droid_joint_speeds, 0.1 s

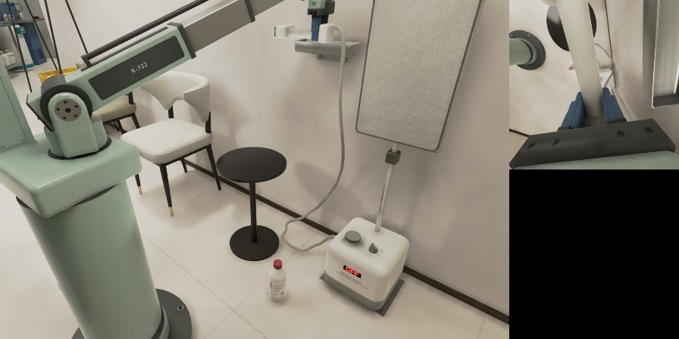R joints 22 110 200 205 1 -110 74, 840 -319 1085, 0 1 -100, 99 -11 -1, 32. Camera -287 -874 1231, 69 53 -49, 60 -80 -3

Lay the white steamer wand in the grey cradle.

[-0.01, 0.01, 0.037, 0.036, -0.01, -0.05, -0.04, 1.00]
